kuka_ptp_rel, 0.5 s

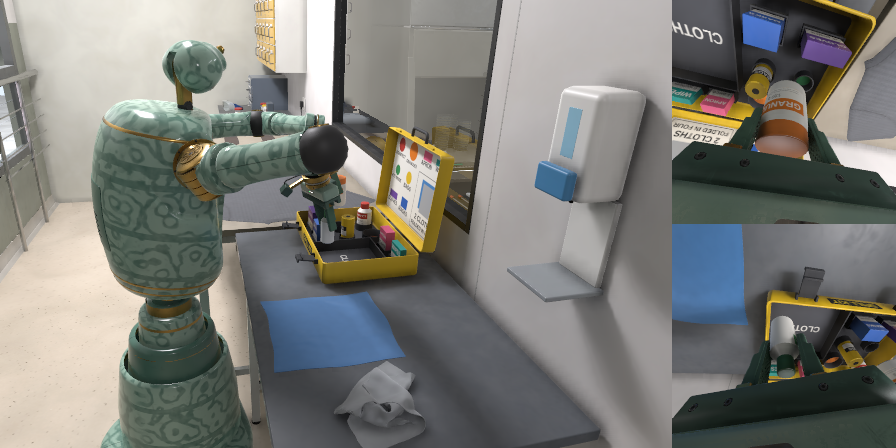R joints 135 57 -123 141 -119 82 -131, 393 -217 174, 26 4 -96, -15 99 0, 35. L joints 97 21 -82 99 102 -107 100, 547 36 180, 36 -7 -93, 19 98 0, 57. Torso joints 275. Base. Camera -132 -1290 663, 42 82 -38, 89 -45 3

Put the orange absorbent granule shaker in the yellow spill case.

R: GRIP(29.8)
L: PTP_REL {A1 -0.66, A2 -7.23, A3 0.81, A4 -11.87, A5 -2.33, A6 1.75, A7 -5.79}
L: GRIP(51.3)
SET_base({forward 0.0, left -0.3, turn_left -0.02})
